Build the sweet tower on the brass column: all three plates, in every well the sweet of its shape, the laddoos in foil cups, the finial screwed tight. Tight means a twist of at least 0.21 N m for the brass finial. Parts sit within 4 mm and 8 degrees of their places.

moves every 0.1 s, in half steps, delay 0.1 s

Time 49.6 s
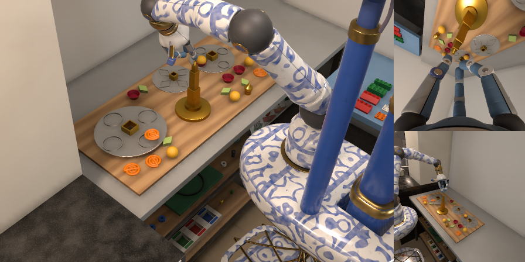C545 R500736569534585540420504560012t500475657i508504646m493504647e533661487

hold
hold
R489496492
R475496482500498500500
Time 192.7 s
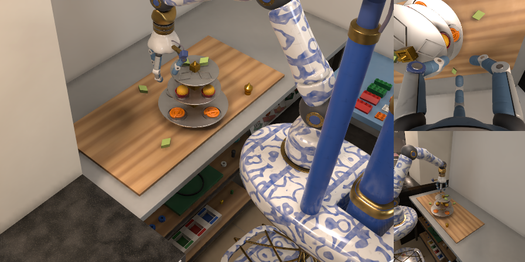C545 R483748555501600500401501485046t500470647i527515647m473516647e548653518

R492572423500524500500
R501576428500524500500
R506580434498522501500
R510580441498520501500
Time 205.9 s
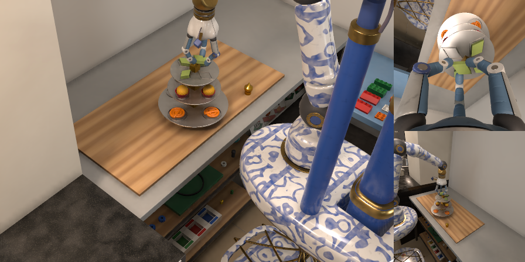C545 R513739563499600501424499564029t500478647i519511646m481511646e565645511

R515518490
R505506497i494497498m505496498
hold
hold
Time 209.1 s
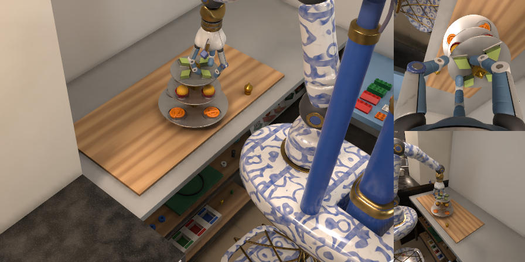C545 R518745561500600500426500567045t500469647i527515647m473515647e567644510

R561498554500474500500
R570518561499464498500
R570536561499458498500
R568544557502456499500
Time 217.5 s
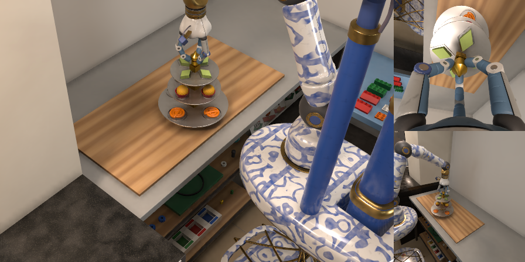C545 R507740569504600500448502586024t500480646i519509646m483510646e557648515

R503502501500616500500
R503502501499616498500
R503502501499616498500
R502502499500616500500
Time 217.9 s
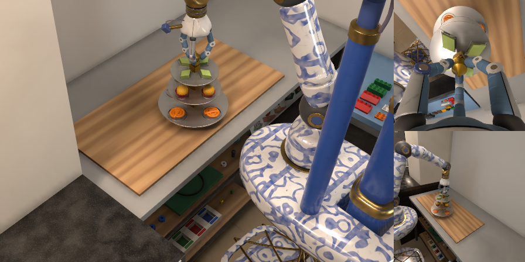C545 R507740569502600497533502595024t500480646i519509645m483510645e556648514

R502502499500614500500
R502502499500614500500i485494494m512490493
R502502499499616498500e488502481
R502502499499616498500
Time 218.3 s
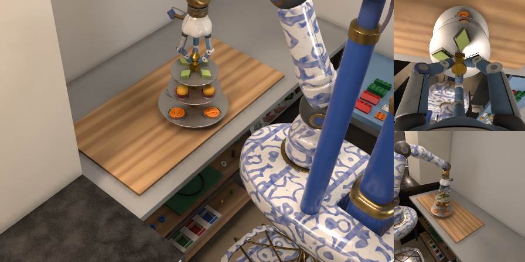C545 R507741569499600497594502535024t500480646i518509645m483509645e555648512

R500502500499614498500
R502502499500606500500
R500502500502568499500
R500502500
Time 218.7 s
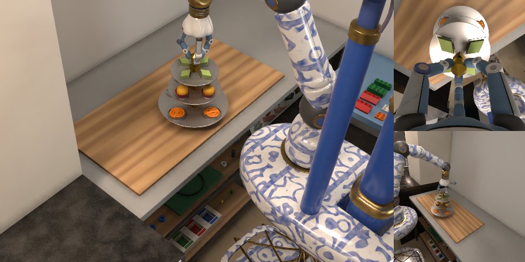C545 R507741569497600498588501453024t500479646i517509645m482509646e552649508

hold
Rt500512494i488494494
Rt500509496i491495496m511493495
Rt500503499i497498499m504498499
Rt500499500i501500500m499500500
Rt500499500i501501500m499501500
Rt500498500i501501500m499501500
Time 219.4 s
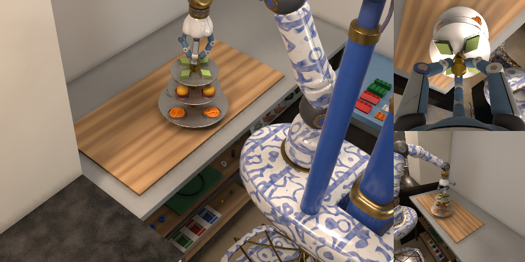C545 R507741569498600499583501444027t500478646i518510646m480509646e552649507

Rt500498500i502501500m498501500
Rt500496500i503502500m497502500
hold
R500500500500492500500i503502500m498502500
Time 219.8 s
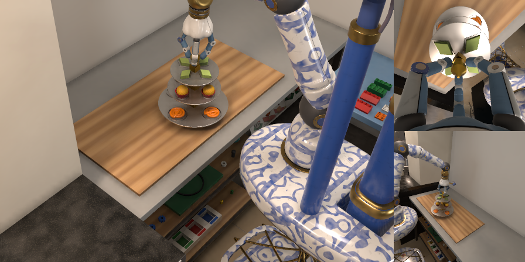C545 R507741569498600499583501444033t500475646i521511646m478511646e552649507

R500500500500452500500t500499500m499502500
R500498500500408500500t500499500i502502500
R498498501498388501500
R498498501498386501500m499501500
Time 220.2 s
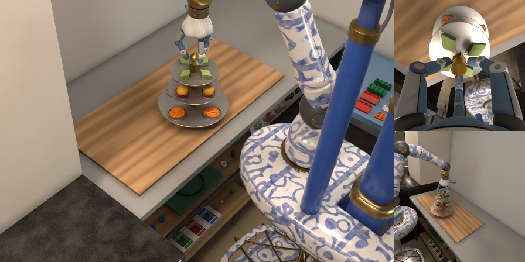C545 R507741569499600498599501488038t500473646i523513646m477513646e553649509

R498498501500384500500
R500498500501384502500
R500500500500384500500i500500501
R500500500500384500500
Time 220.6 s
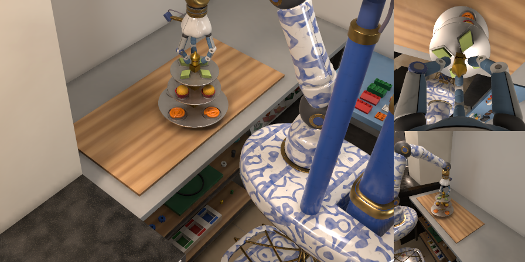C545 R507741569501600497573501569039t500473646i524514646m476514646e554649512

R500500500498386501500
R502500499498386501500
R500500500500384500500
R500498500500384500500
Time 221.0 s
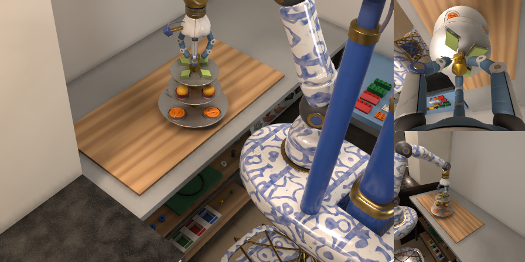C545 R507741569503600498494502600039t500473646i524514647m476514646e556648515

R500498500500386500500
R500500500500386500500
R499500498500384500500
R500500500498384501500
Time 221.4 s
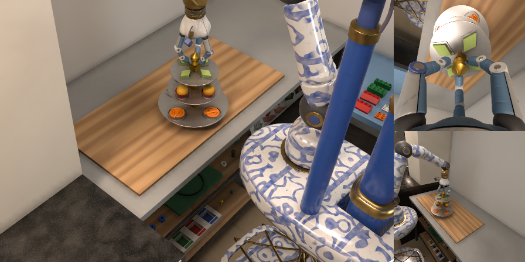C545 R507741569504600501419502559039t500473646i524514647m476514646e558648516

R502500499498386501500
R500500500501386502500
R500498500501384502500
R502498499500384500500
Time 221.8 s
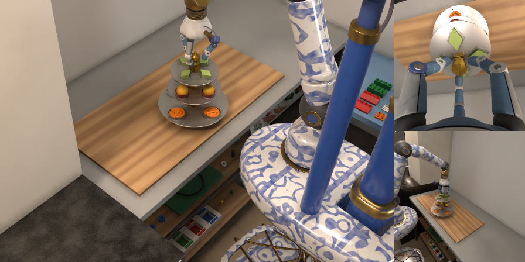C545 R507741569501600503403502476039t500473646i524514647m476514646e561647517

R502500499500384500500
R501500502500384500500e504498500
R501500502500386500500
R500500500501386502500
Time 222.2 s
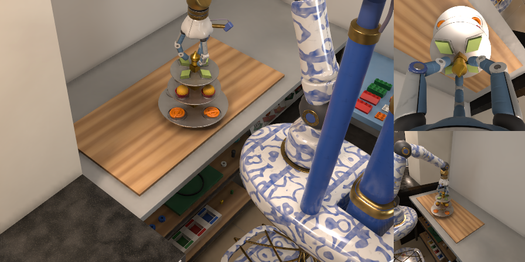C545 R507741569499600502457502410039t500473646i524514647m476514646e563647518

R501498502501384502500
R500498500500392500500
R500500500500434500500
R500500500500478500500
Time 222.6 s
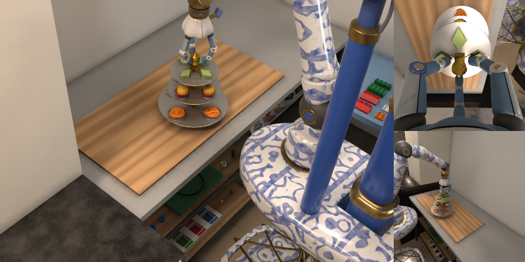C545 R507741569498600500535501407039t500473646i524514647m476514646e565647520

hold
hold
R501500502500500500500t500502500i497498499m502499500
Rt500504500i495497499m507497500
R500500500t500504500i495497500m508496500
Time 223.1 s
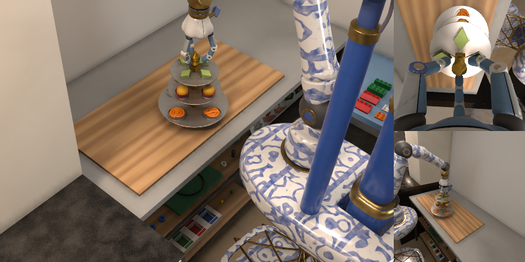C545 R507741569498600500540501408039t500473646i523514647m476514646e565647520

Rt500504500m504498500
Rt500504500i496498500m504498500
R500500500500508500500t500504500i499500500m499500500
R500500500500548500500t500501500i497499499m502499499
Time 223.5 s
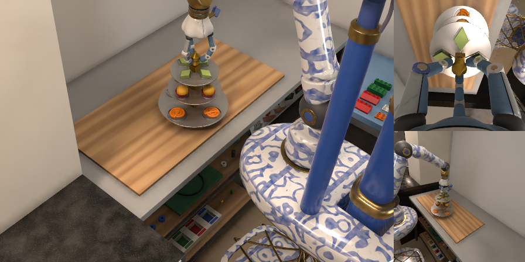C545 R507741569498600500540501408028t500478646i519511647m481511647e565647520

R500500500500592500500t500503498i493496497m507496497
R499500498500612500500t500506497i489494495m511493495
R500500500500616500500
R500500500500616500500i490497496
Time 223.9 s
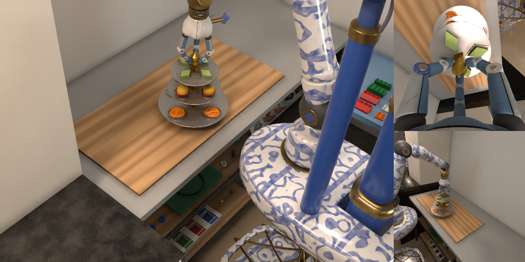C545 R507741569498600502483501402026t500479646i519509646m483511646e564647518

R500498500499616498500m508493496
R500498500499616498500
R500500500500616500500i490497496
R500500500500616500500
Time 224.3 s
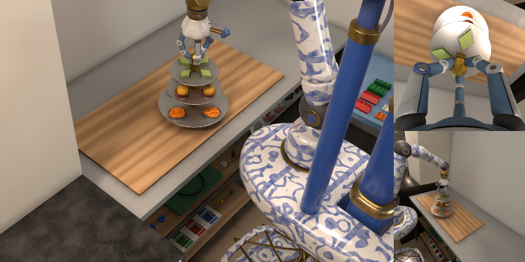C545 R507741569501600503413502451025t500479646i518509646m483511646e562647517

R500500500499616498500
R500500500499616498500
R501500502500616500500
R500500500500616500500
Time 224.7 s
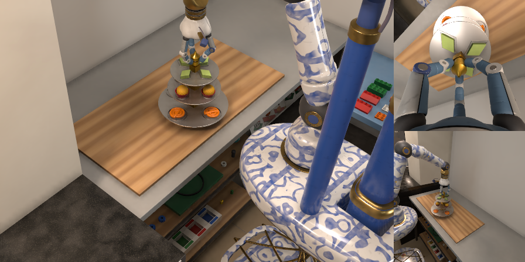C545 R507741569503600501406503535025t500479646i518510646m482510646e559648516

R500500500500616500500
R500500500500616500500
R500500500500616500500e486504489
R500500500500616500500
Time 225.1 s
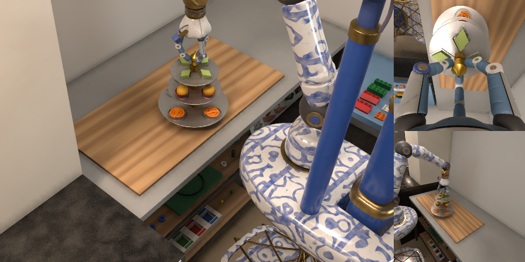C545 R507741569503600499468502595025t500479646i518510646m482510646e557648515

R502500499500616500500
R502500499499616498500
R500500500499616498500i490498496
R500500500500616500500
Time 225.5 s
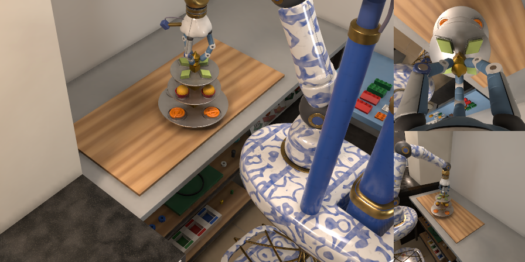C545 R507741569502600497553502585025t500479646i518510646m482510646e555649513

R502500499500616500500
R502500499500616500500
R499500498502616499500
R499500498502616499500
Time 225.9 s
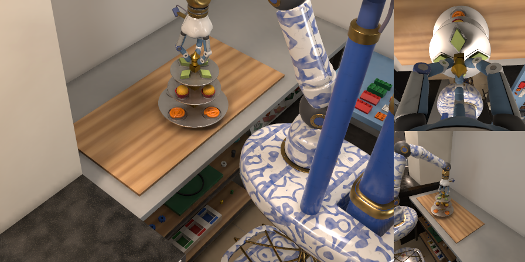C545 R507741569499600497599502513025t500479646i518510646m482510646e554649511

R500500500500608500500
R500500500500568500500
hold
hold
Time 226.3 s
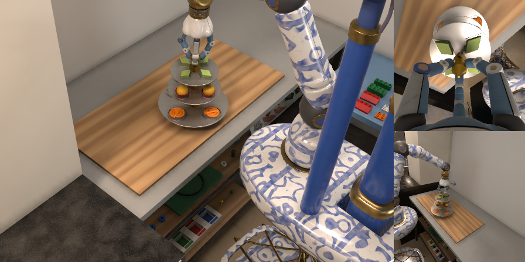C545 R507741569497600499583502444025t500479646i518510646m482510646e553649508

hold
Rt500503499i495499498m505497498
Rt500499500i500499500m501500500
Ri501500500m499500500
Rt500498500i501501500m499501500
Rt500498500i502501500m498501500
Rt500497500i502502500m497501500
Rt500497500i503502500m496502500
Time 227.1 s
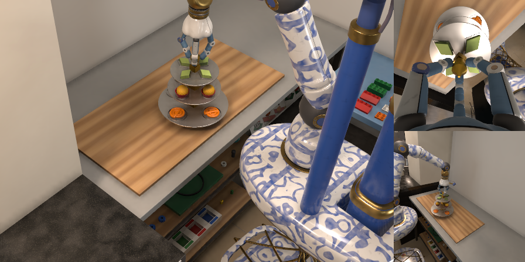C545 R507741569498600499582501443030t500477646i520511647m480512647e552649508

R500500500500492500500t500497500i503502500
R500498500500452500500
R500498500500408500500t500498500i502501500
R500500500498388501500
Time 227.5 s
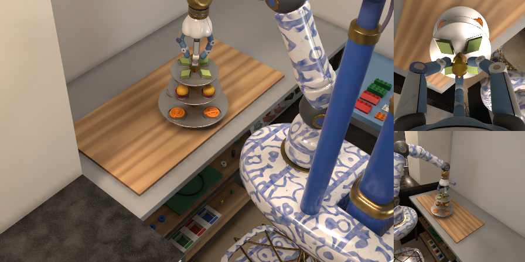C545 R507741569498600499590501457037t500474646i523513647m477513647e553649509

R498500501498384501500
R499498503500384500500
R500498500500384500500
R502500499500386500500
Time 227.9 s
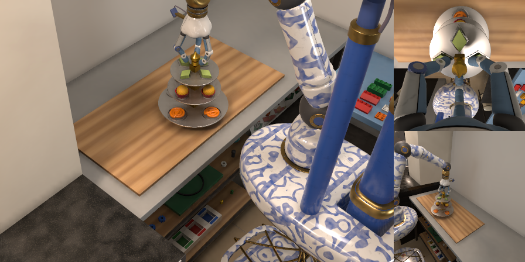C545 R506741569500600497591501541039t500472646i524514647m476514647e554649512

R500500500500386500500
R500500500498384501500e502500504
R500500500498384501500
R499500498500384500500
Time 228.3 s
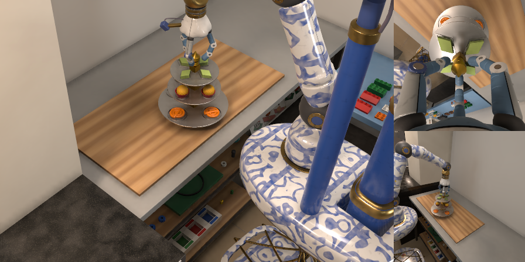C545 R507741569503600497527502596039t500472646i524514647m476514647e555649514

R500500500501384502500
R500498500500384500500
R500498500500384500500
R500500500500384500500
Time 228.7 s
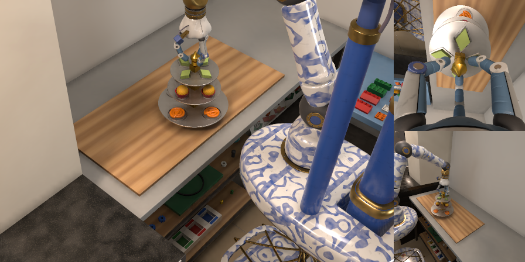C545 R507741569504600500442502582039t500472646i524514647m476514647e557648515

R500500500500384500500
R500500500500386500500
R500500500500384500500
R503498501500384500500
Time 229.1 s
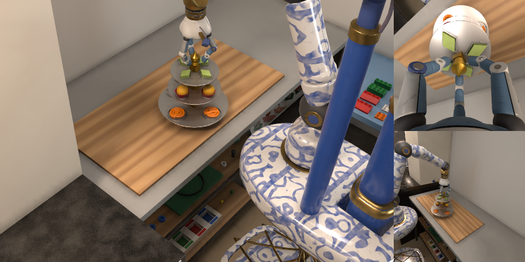C545 R506741569502600503400502508039t500472646i524514647m476514647e560647516

R502498499500384500500
R500500500500384500500
R500500500500384500500
R500500500500386500500
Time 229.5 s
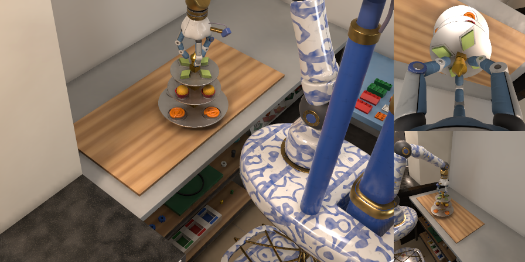C545 R507741569500600503431502428039t500472646i524514647m476514647e563647518

R500500500500384500500
R500500500500384500500
R500498500498392501500
R500498500498434501500
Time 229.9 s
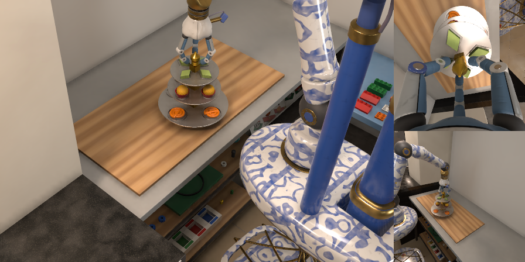C545 R507741569498600502511502401039t500472646i524514647m476514647e565647520

R500500500501476502500
hold
hold
Rt500502501i498499500m503498500
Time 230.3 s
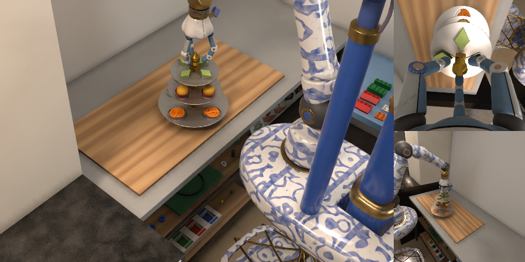C545 R507741569497600501541502409039t500472646i524514647m476514647e566647520

Rt500507501i496497500m505497500
Rt500504500
Rt500506500i496497500m505497500
Rt500505500i495498500m504498500
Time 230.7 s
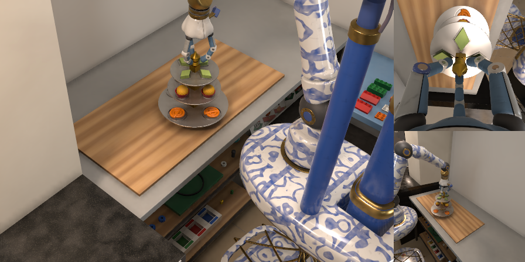C545 R507741569497600501540502408030t500477647i521511647m481511647e566647520

R500500500500508500500t500502499i498499499m502499499
R500500500499548498500t500504498i494497497m506496497
R500500500499592498500t500506496i491495495m509495495
R500500500500612500500t500505498i493497497m507495497
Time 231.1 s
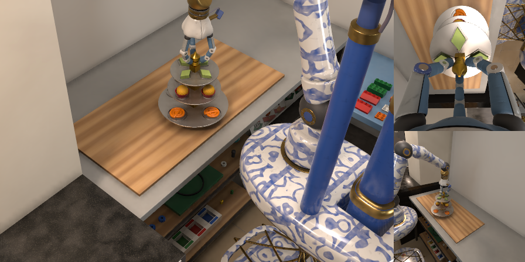C545 R507741569498600501516501401026t500479646i519510646m482511647e565647520

R500500500500616500500t500505498i492497497m507494497
R500498500500616500500t500506498i491497496m508494496
R500498500500616500500
R500500500500616500500i490497496e483502489
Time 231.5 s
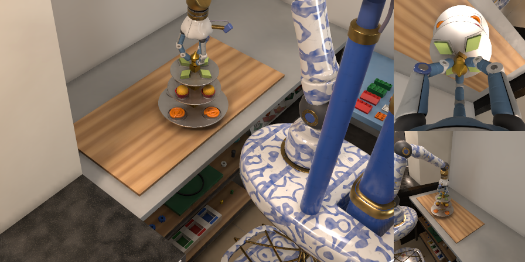C545 R507741569499600503434502425026t500479646i519510646m483510646e564647518

R500500500499616498500t500506497
R498500501499616498500
R498500501500616500500
R500498500500616500500
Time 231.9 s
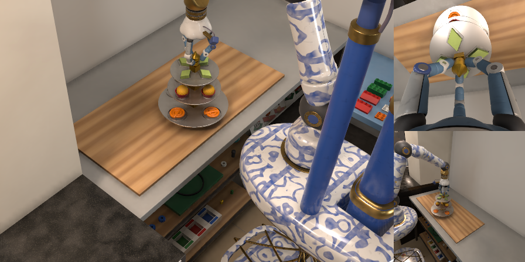C545 R507741569502600502400502502025t500479646i519510646m483510646e560647517

R500498500500616500500
R498500501500616500500
R500500500500618500500
R500500500500616500500i491498497m508494496
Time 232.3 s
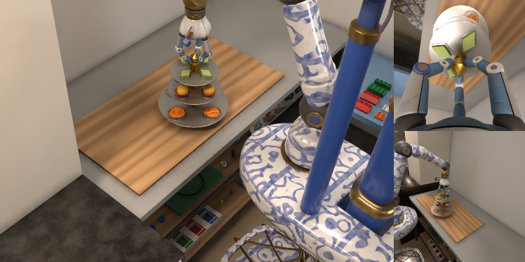C545 R507741569504600500438502579025t500479646i519509646m482510646e558648516

R500500500500614500500
R500500500500616500500
R501500502500616500500
R501500502500616500500
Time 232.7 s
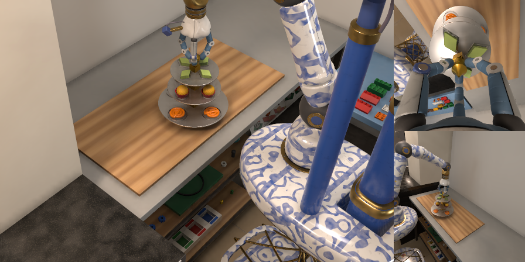C545 R507741569503600498522502598025t500479646i518510646m482510646e556648514

R500500500500616500500
R500500500500616500500
R500500500500616500500e487502484
R500500500500616500500
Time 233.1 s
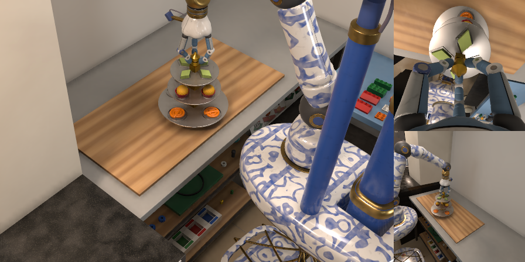C545 R507741569500600497589502545025t500479646i518510646m482510646e555649513

R500500500500616500500
R500500500500614500500
R500500500499608498500
R500500500499566498500
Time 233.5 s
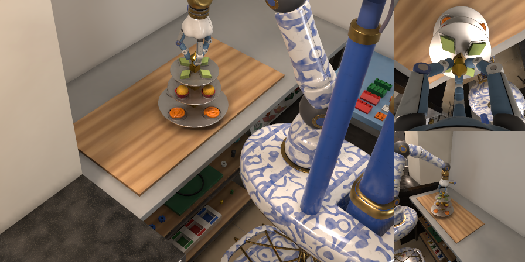C545 R507741569498600498592502461025t500479646i518510646m482510646e553649509

R498500501500522500500
Rt500505498i494497497m507494496
Rt500504499i495497498m506495497
Rt500503499i496498498m505496497
Rt500501499i498499499m502498499
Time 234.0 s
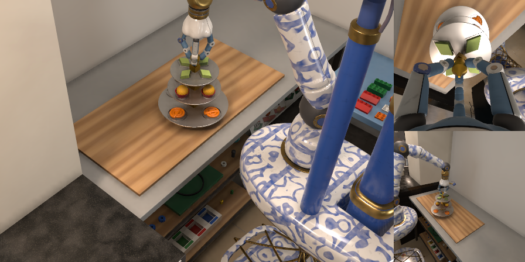C545 R507741569497600499583501444026t500480646i518511646m481510646e552649508

R500500500t500499500i500501500m499500500
Ri501500500m499500500
Rt500498500i501501500m499501500
Rt500497500i502501500m498501500
Rt500496500i503502500m497502500
hold
R500498500500492500500t500498500i503501500m497502500
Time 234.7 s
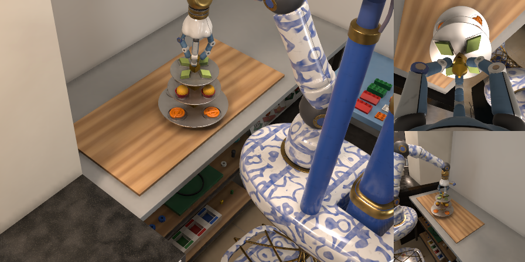C545 R507741569497600499583501444034t500475646i521513646m478512646e552649508

R500498500500452500500t500498500i502501500
R500500500500408500500
R501500502500390500500
R501498502500386500500
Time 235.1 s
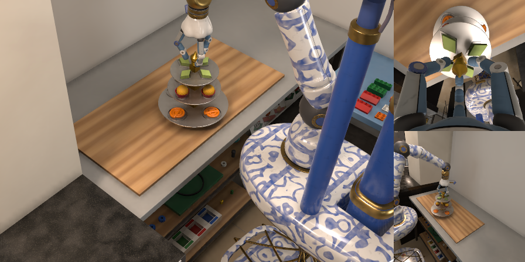C545 R507741569499600497599501488039t500473646i524514646m476514647e552649509

R500498500500384500500
R500500500499384503500
R500500500498386501500
R500500500500386500500
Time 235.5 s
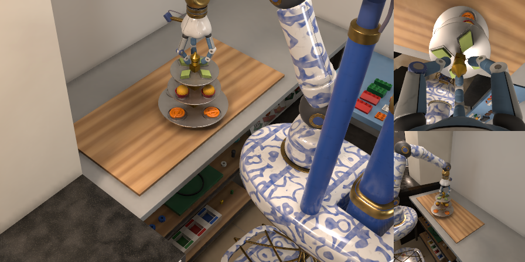C545 R507741569501600497573502568039t500473646i524514646m476514647e554649513

R500500500500384500500
R500500500500384500500
R500500500500384500500
R500498500500386500500
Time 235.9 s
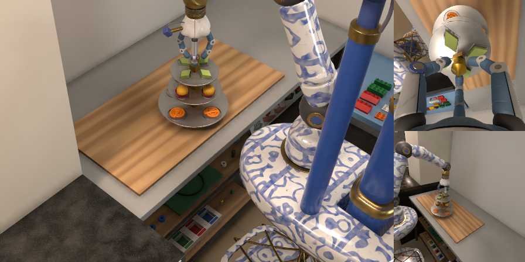C545 R507741569504600499494502600039t500473646i524514646m476514647e556649515

R500498500498386501500
R500500500498384501500
R500500500500384500500
R502500499500386500500
